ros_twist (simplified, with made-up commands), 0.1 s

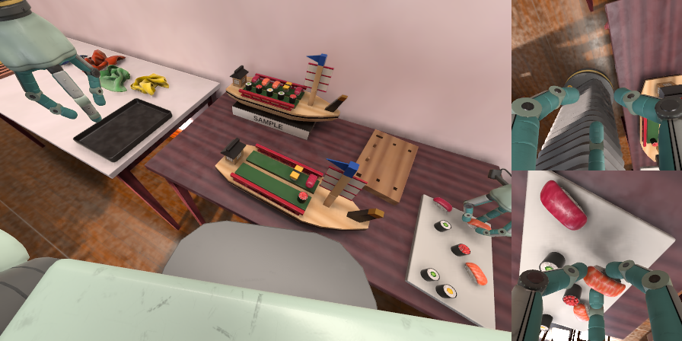R 377 -598 64, -16 9 -98, -52 -85 1, 26, tips 0 -21 146, 18 10 147, -18 10 146. L 368 390 359, 0 0 -100, 100 -6 0, 46, tips 0 31 146, 27 -16 147, -26 -16 147. Base. Camera 97 9 587, 58 8 -81, 14 -99 0

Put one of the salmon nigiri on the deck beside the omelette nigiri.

right_twist: {linear: {x: 0.040, y: 0.248, z: 0.035}, angular: {x: 0.00, y: -0.01, z: 0.81}}
right_gripper: {position: 0.011}
right_thumb: {thumb_x: 0.000, thumb_y: 0.000, thumb_z: 0.000}
right_index: {index_x: 0.000, index_y: 0.000, index_z: 0.000}
right_middle: {middle_x: 0.000, middle_y: 0.000, middle_z: 0.000}
left_twist: {linear: {x: 0.000, y: 0.000, z: 0.000}, angular: {x: 0.00, y: 0.00, z: 0.00}}
left_gripper: {position: 0.046}
left_thumb: {thumb_x: 0.000, thumb_y: 0.000, thumb_z: 0.000}
left_index: {index_x: 0.000, index_y: 0.000, index_z: 0.000}
left_middle: {middle_x: 0.000, middle_y: 0.000, middle_z: 0.000}
cmd_vel: {linear: {x: 0.000, y: 0.000}, angular: {z: 0.00}}
